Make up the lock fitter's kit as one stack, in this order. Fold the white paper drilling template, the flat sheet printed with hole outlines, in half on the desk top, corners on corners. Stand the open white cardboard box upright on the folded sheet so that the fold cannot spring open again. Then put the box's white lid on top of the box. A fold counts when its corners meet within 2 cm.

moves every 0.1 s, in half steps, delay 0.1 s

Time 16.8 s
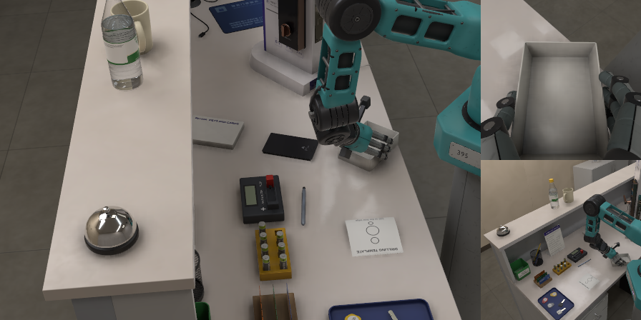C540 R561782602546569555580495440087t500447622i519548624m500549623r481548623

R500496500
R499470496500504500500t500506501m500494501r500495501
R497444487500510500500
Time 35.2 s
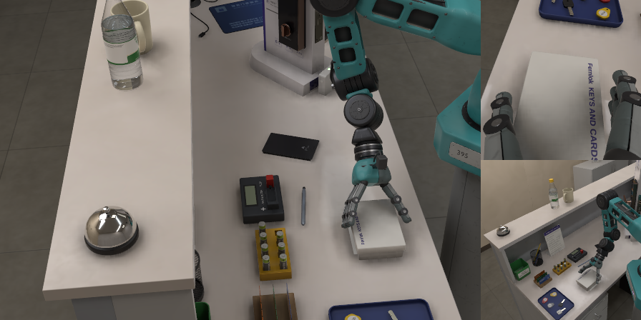C540 R556774531505564423402487483106t500435622i519563623m500563623r481563623

R500408500
R500408500
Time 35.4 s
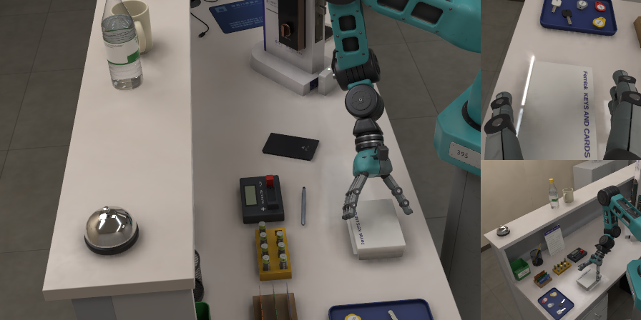C540 R556768532505564423402486483106t500435622i519563623m500563623r481563623

R500430500
R500458500
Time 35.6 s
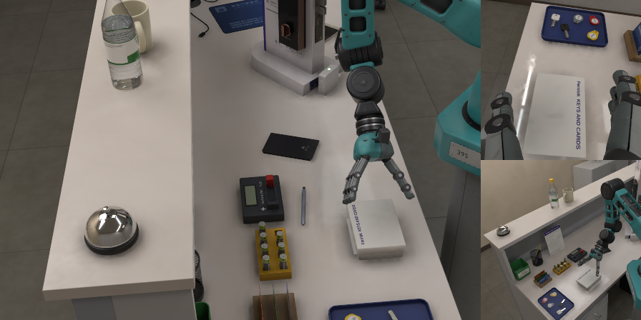C540 R556757532504564423402486483106t500435622i519563623m500563623r481563623

R500482500498498501500
hold
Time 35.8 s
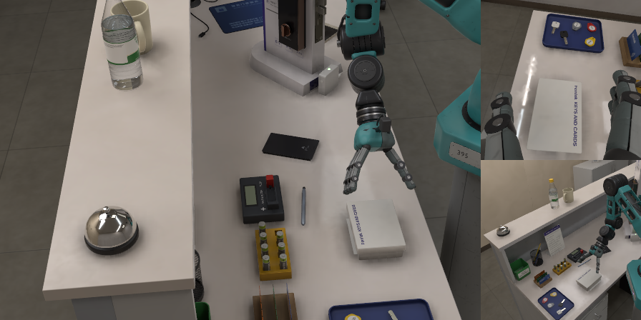C540 R556752532505564423402486483106t500435622i519563623m500563623r481563623

R500502500500500500500
hold
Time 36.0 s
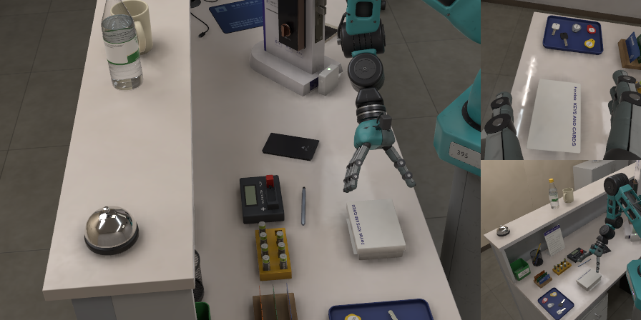C540 R556752532505563423403486482106t500435622i519563623m500563623r481563623

hold
hold
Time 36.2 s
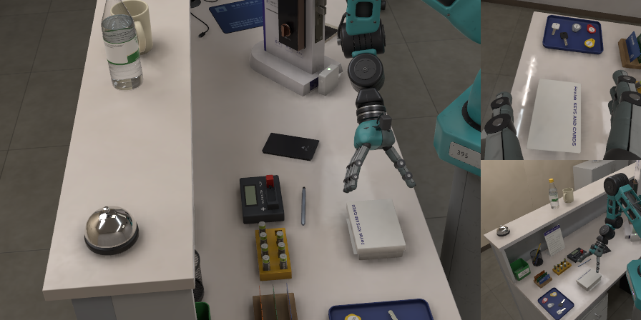C540 R556752532505564423403486482106t500435622i519563623m500563623r481563623

hold
hold
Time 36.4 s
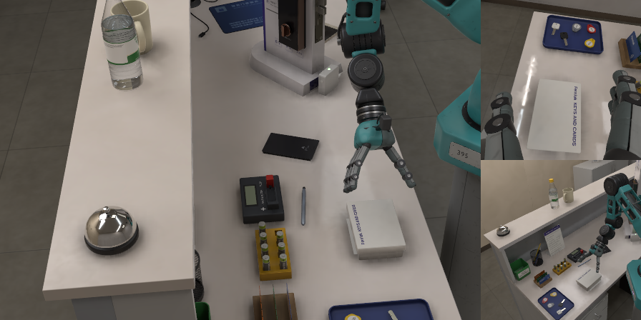C540 R556752532505564423403486482106t500435622i519563623m500563623r481563623

hold
hold
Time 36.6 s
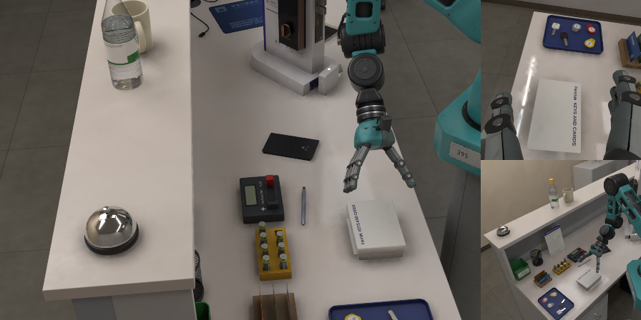C540 R556752532505564423403486482106t500435622i519563623m500563623r481563623

done
